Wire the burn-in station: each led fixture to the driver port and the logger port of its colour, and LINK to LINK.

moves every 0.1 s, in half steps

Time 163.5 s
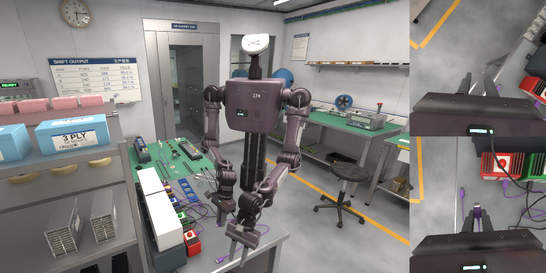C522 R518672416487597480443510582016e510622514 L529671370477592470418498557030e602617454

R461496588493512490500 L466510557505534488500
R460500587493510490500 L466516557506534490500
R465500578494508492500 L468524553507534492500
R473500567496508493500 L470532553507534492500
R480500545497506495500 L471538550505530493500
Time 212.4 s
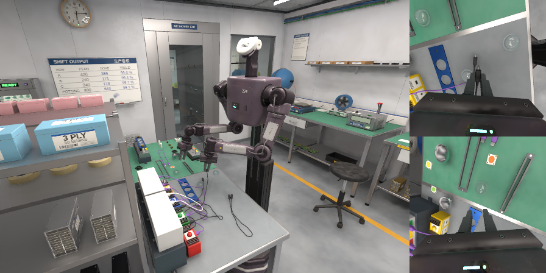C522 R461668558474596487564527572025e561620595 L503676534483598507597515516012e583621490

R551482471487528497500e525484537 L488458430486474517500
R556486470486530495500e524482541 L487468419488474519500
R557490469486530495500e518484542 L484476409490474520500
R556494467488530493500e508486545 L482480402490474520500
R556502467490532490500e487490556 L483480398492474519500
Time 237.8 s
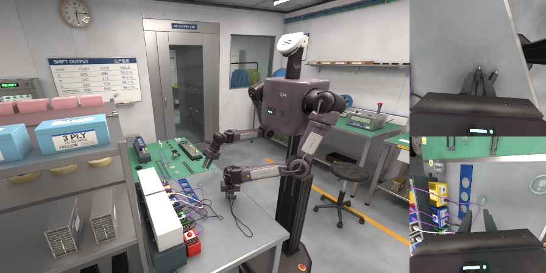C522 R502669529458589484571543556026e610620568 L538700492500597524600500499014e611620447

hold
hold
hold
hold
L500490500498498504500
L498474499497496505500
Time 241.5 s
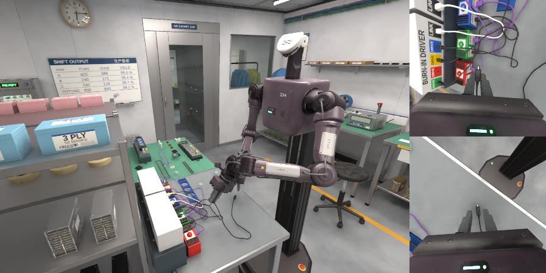C522 R547685493510597523592500461026e580624560 L510662438451586488577549541012e620612417

L502498501
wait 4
R501500503 L500498504
hold
R501500503
hold
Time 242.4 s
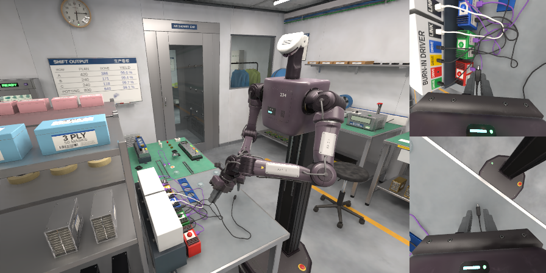C522 R547685493510597523592500461026e580624560 L509662438451586488577549541012e619612418

hold
R500508500
R499518497500502500500
R499534493
R498546490
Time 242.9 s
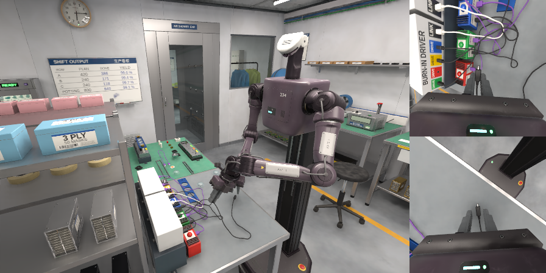C522 R547691492510597523591500460026e581625558 L509662438451586488577549541012e619612418

R499546493
R499538497497502501500
R502528501
R503520504
R501510503
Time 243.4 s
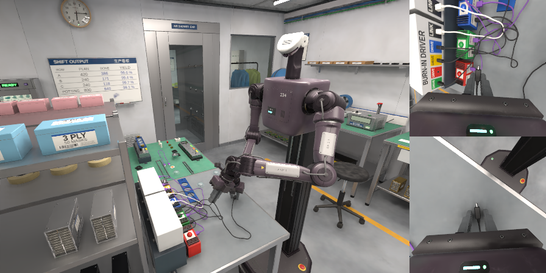C522 R547700491510597522591500459026e584625553 L510662438451586488577549541012e619612418

hold
R502502501500500500474
hold
hold
hold
hold
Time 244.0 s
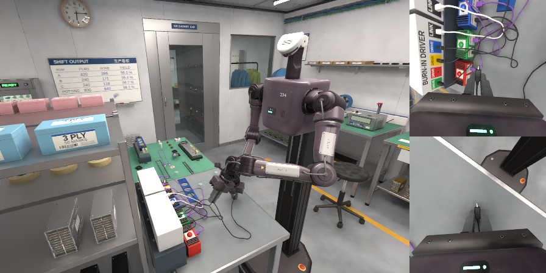C522 R547700491510597522591500459012e584625553 L509662438451586488577549541012e619612418

hold
hold
hold
R502494501498496499500
R500484500496490500500
R500466500492484503500
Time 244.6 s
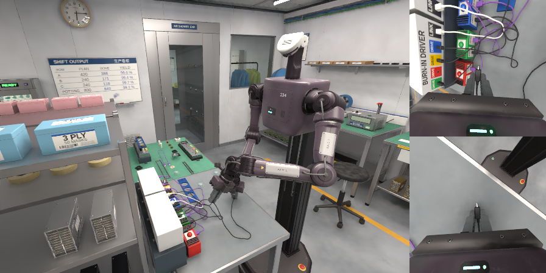C522 R546698491509597521593499462012e584625554 L509662438451586489577549541012e619612418

R500452500489478504500
R500446500487472503500 L505498503502498501500
R499446497487468503500 L508500502504492502500
R496456494487468503500 L513502502508486502500
R496464491487468503500 L520504501511480501500
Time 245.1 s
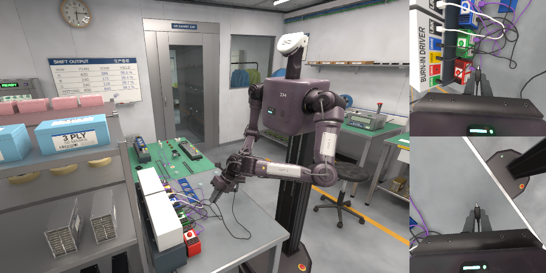C522 R546685490502599511599499488012e585625563 L511662438451586489574548548012e621613418

R496472491489468504500 L521504502514474503500
R496476491491468504500 L523504503516472504500
R494478490490468506500 L526504502517470502500
R495478488490466506500 L526504502515470501500
R496478489492466507500 L525506504514470503500
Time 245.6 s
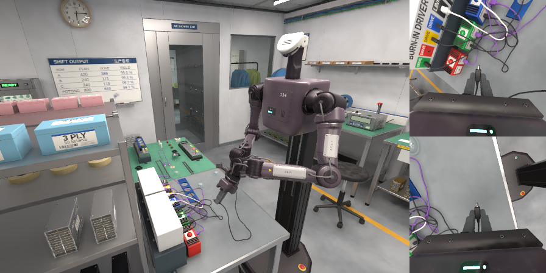C522 R544678486495600501598504520012e586624567 L517664438453587489557540572012e629617423

R496478491492468507500 L523504503516470504500
R496478491492468507500 L524504501516472504500
R495476488492468507500 L525504504516472504500
R496476489493468510500 L526506502514470503500
R496478489493468510500 L523504503514470503500
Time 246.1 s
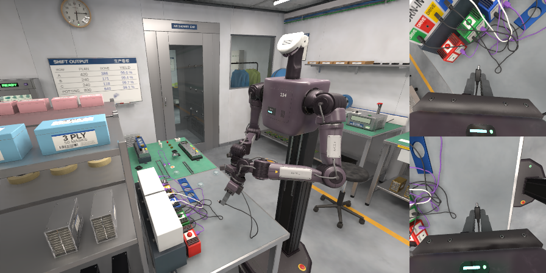C522 R542672483489599491586514549012e587624569 L524665438453588489532529590012e637619427

R494478490495468511500 L524504501515470501500
R494476490495468511500 L523504503517472502500
R494476490494468513500 L521506502514474503500
R496476489494468513500 L521504504512476504500
R496476489496468513500 L515502501508482502500
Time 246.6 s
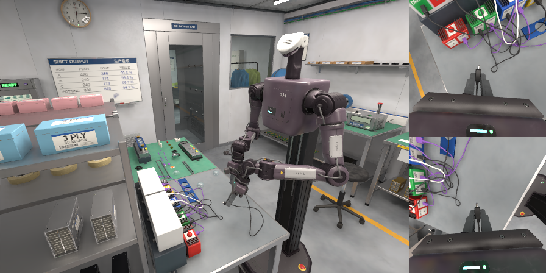C522 R540665480482597481564526572012e588623572 L530667438454588489506516599012e643621432

R496478491496470513500 L509500500504490500500
R496478491496472512500 L504500502502496501500
R497480492497474510500
R498486495498482508500
R499492497499490506500
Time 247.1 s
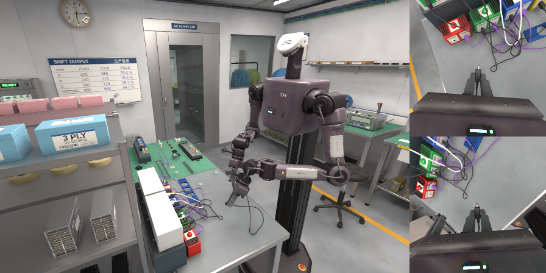C522 R539660478478594474541534585012e588623574 L531667438455588489501513599012e645621433

hold
R502498501499498502500
hold
hold
B502498504
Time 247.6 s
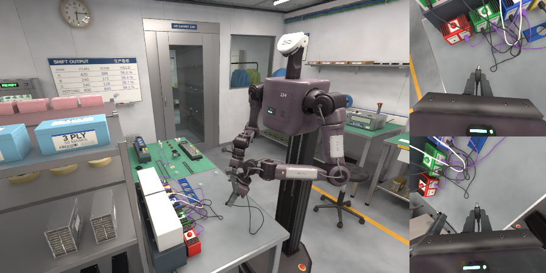C522 R539660477476593473539535585012e587623575 L531667438455588489502513599012e645621433

B506490514
B513480528
B519470542
B525462554
B530456562
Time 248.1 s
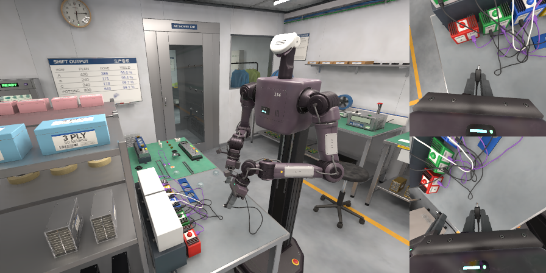C522 R532660474480593470528535590012e567623576 L528667434456588483489513598012e641621442

B533453567
B534452570
B533453570
B531456565
B527461557
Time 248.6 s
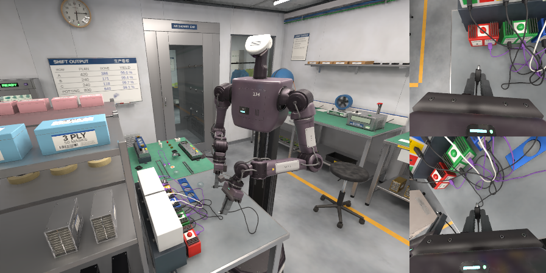C522 R515660463489593466503535594012e523623571 L523667424462588472464513592012e631621462

B522468547
B516476535
B509486521
hold
hold
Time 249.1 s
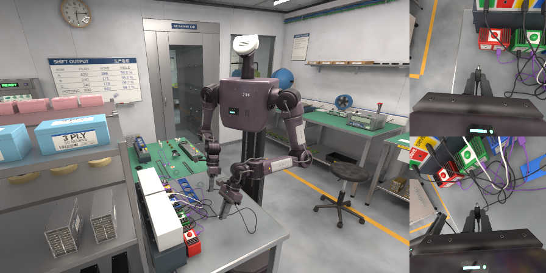C522 R510660457493593465493535593012e504622565 L522667419466588468453514587012e625621469

hold
L501498502
hold
hold
hold
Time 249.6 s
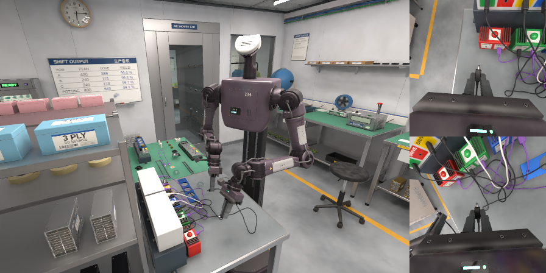C522 R511660457493593465493535594012e506623565 L522667419466588468453513587012e625621469

hold
hold
hold
R491496494499496503500 L496510501503500498500
R477492484501492504500 L486524497507500495500
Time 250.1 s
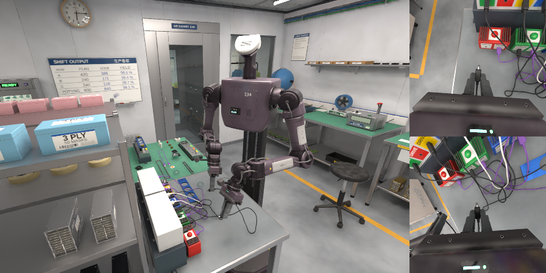C522 R510660457492593465491535593012e505623565 L522668419466589469454513588012e624621469

R458488471500486507500 L473546492513502494500
R439484457499480513500 L463566492519502489500
R427478446500476517500 L455574492521502488500
R420476444501474519500 L453572488519502489500
R425478447500474517500 L453562488514502493500
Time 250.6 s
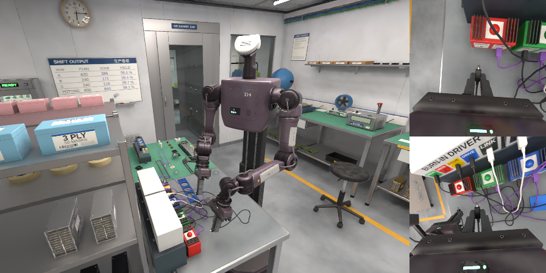C522 R493655444488592463469531590012e509625552 L511686416475596485456502590012e603623467

R435480452499476516500 L459552490508500494500
R456484467501484512500 L470536492
R473488482500492507500 L479520495
R488492494 L491508497
R498498501498498501500
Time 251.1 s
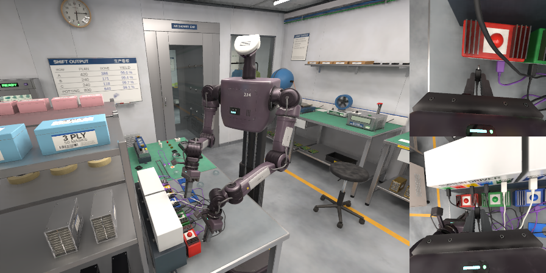C522 R481652436485591462454528584012e507624543 L503695414477597489456500590012e592619462

hold
hold
hold
hold
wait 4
R504496502
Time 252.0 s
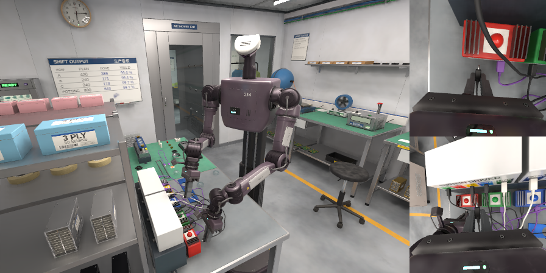C522 R481652436485591461454528584012e507624543 L503695414477597489456500590012e592619462

hold
hold
hold
L496498498500502500500
L490498492
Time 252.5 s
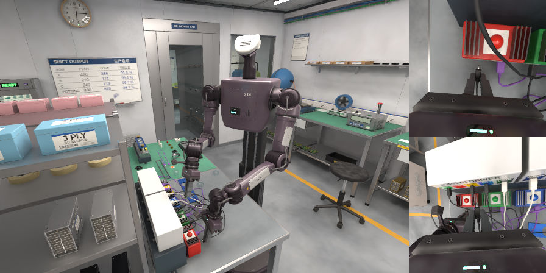C522 R481652436485591461454528584012e507624543 L502695413477597489456500590012e591619461

L489498491
L488498494
L487498495498500501500
L487498495
L484498494499500503500
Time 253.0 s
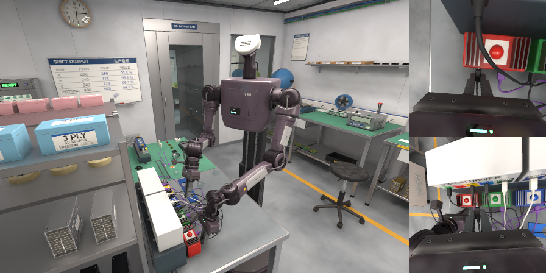C522 R482652436485591461454528584012e507624543 L499695411477597488456500590012e588617459

L477498491
L473498489498500504500
L476500490
L475500488
hold
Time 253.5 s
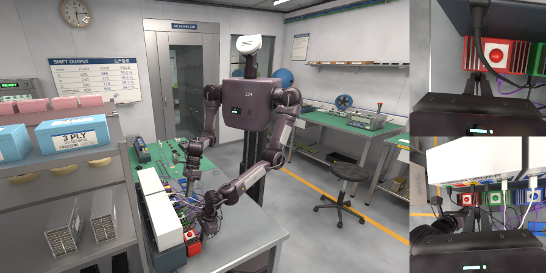C522 R483651436484591461454528584012e507624542 L498695410478597489456500590012e584615457

hold
hold
L483500492
L491498497499500506500
L498498501499500503500
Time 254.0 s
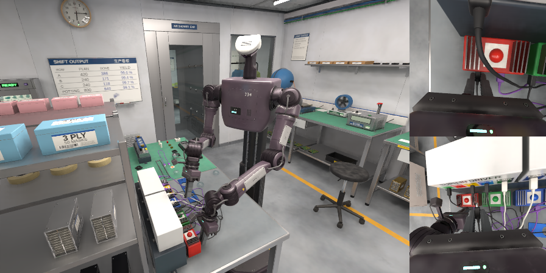C522 R481652435485591461454528584012e507624542 L498695410477597490457500590012e585616458

R498500501 L503498505
L503498505498500501500
hold
hold
hold
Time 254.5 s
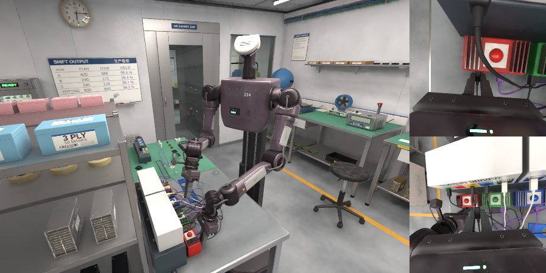C522 R481652435485591461454528584012e507624543 L498695410477597489456500590012e586617459

L503498505500500500514
hold
hold
hold
hold
hold
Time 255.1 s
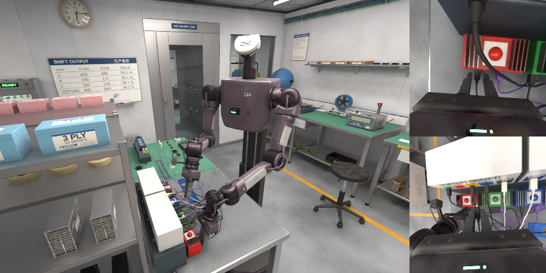C522 R481652436485591461454528584012e507624543 L499695411477597489456500590026e587617459

L503496501
L503488501
L507476503
L513456505
L523438509498498501500
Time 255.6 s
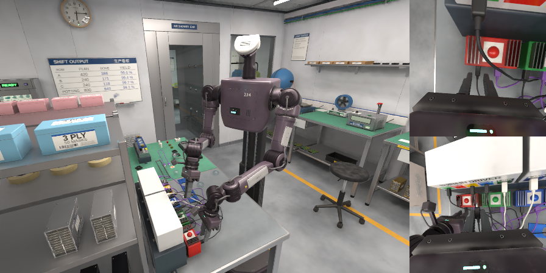C522 R481652435485591461454528584012e507624543 L501688411477597488456500590026e589618461

L537430504495490506500
R503498501501500502500 L549428500491484508500
R507502493506500501500 L560428495489478512500
R509510482508502502500 L568428492487474514500
R516518463515502504500 L569430491487474516500
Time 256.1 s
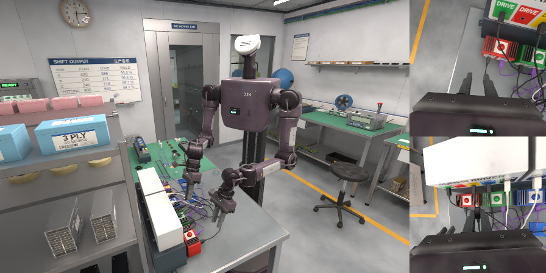C522 R483654432483593466454523586012e505623540 L516667410470592474440503580026e606623470

R521526446523502506500 L571428490488474518500
R522532436527504508500 L571428490486474519500
R516536435526504509500 L569428491486476519500
R500538444519502506500 L563434493489478520500
R484536460511502502500 L555442496491482518500
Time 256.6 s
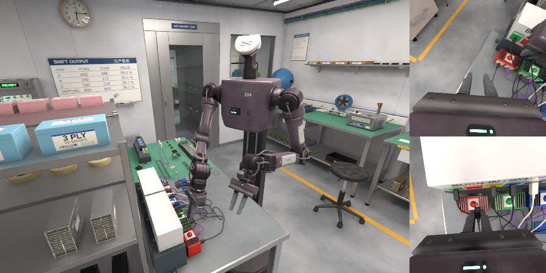C522 R485664415476596488456500590012e498614514 L534648407462582457423498564026e627622480

R480530478504500499500 L539458500494486512500
R482520491 L521474502496492505500
R489510498 L508488502497496502500
R496500501
hold
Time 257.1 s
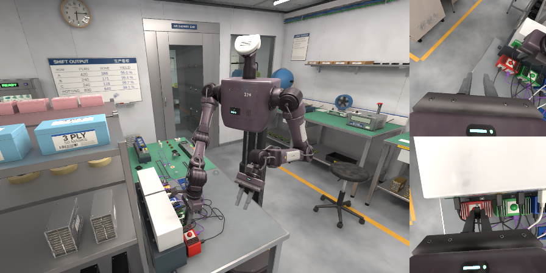C522 R482667412477597489456499590012e498610509 L539644407461579452420496560026e633620483

hold
L499498503
hold
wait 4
R498500504
hold
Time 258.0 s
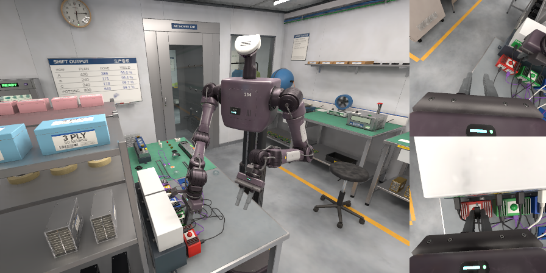C522 R482668413477597489456499590012e498611509 L539644407461579452420496560026e633621483

R499498503
hold
hold
R491498501
R483496500498500501500
R482496498
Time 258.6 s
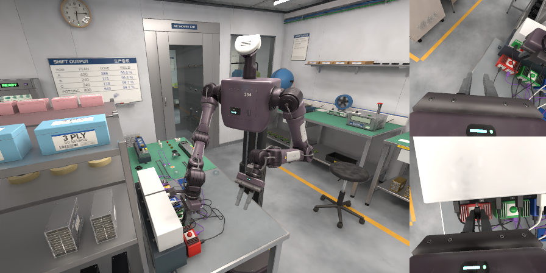C522 R480667412476596489456500590012e497610509 L539644407461579452420496560026e633621483

R484498499
R486498497
R487498495498500501500
R481498494
R476498490497500502500
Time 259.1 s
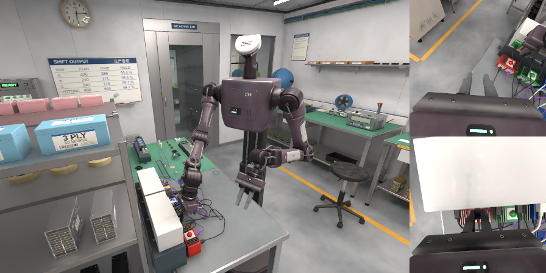C522 R477667411476597489456499590012e496609507 L539643407460578452420496560026e633621483

R470498489
R468498485
R473498489498502504500
hold
hold
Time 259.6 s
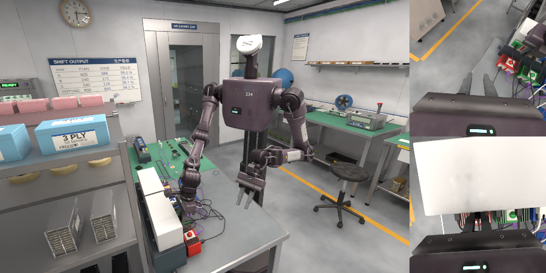C522 R476667410477597490456499590012e496607505 L540643407460578452420496560026e632621483

R481498494
R488498496495500503500
R496498501497500502500
R502498503
R502498503498500501500
